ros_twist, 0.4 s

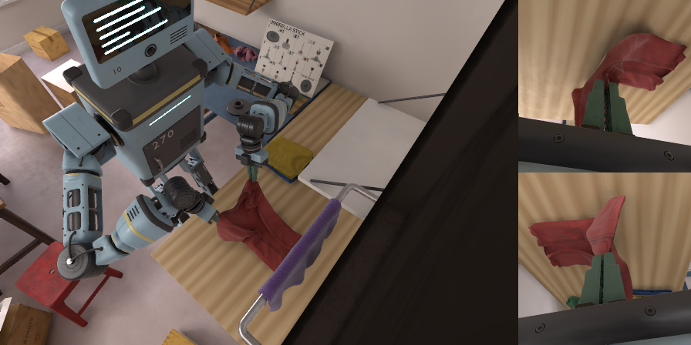R 397 -124 989, 19 27 -94, -98 3 -18, 1. L 390 82 988, 21 -27 -94, 98 9 19, 4. Base. Camera 813 -345 1854, -39 43 -81, 77 63 -4

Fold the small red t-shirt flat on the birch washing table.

right_twist: {linear: {x: -0.117, y: -0.006, z: -0.078}, angular: {x: -0.04, y: 0.09, z: 0.02}}
right_gripper: {position: 0.000}
left_twist: {linear: {x: -0.119, y: -0.003, z: -0.077}, angular: {x: 0.05, y: 0.10, z: -0.04}}
left_gripper: {position: 0.002}
cmd_vel: {linear: {x: 0.000, y: 0.000}, angular: {z: 0.000}}
